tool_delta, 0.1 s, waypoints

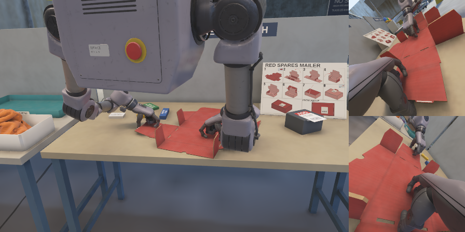R 153 520 1010, -1 100 0, -77 -1 64, 29, tips 15 16 108, 24 76 109, 5 43 74, -11 40 66, -27 38 60. L -147 518 1159, 14 99 1, -99 14 -6, 30, tips 15 -16 109, 24 -77 109, 5 -44 74, -11 -40 66, -27 -37 59. Base. Camera 520, -1 37 93, 100 4 0

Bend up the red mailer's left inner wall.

R501499510501500499505t497499502i500506503m500500500r500500500l500500500 L502498488500500500499t500500499i500500500m500500500r500500500l500500501 B500500500
